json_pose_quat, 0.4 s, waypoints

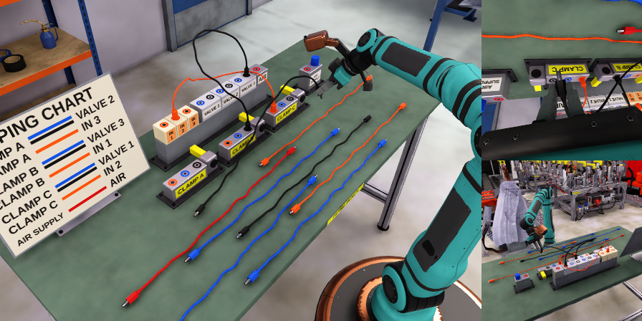R 596 -199 144, 56 25 -79, -39 92 1, 17. Base. Camera -70 816 908, 53 -51 -67, -70 -72 0
{"arm": {"position": [0.596, -0.199, 0.144], "rotation": [0.316, -0.189, 0.927, 0.069], "gripper": 0.017}, "base": [0.000, 0.000, 0.000]}

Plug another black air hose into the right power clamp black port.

{"arm": {"position": [0.675, -0.190, 0.123], "rotation": [0.513, -0.033, 0.857, 0.019], "gripper": 0.000}}
